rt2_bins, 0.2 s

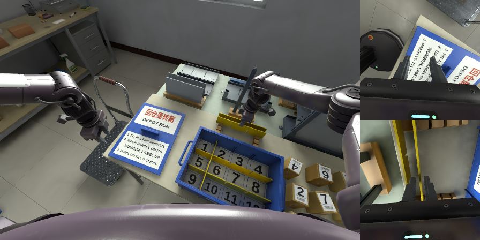R 579 -342 860, 0 0 -100, -90 43 0, 16. L 433 324 963, 0 0 -100, 100 0 0, 40. Base. Head 0 54. Camera 130 0 1512, 58 0 -81, 0 -100 0

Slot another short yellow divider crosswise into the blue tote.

0 128 127 113 129 128 127 217 128 128 128 128 128 128 163 128 128 128 128 128
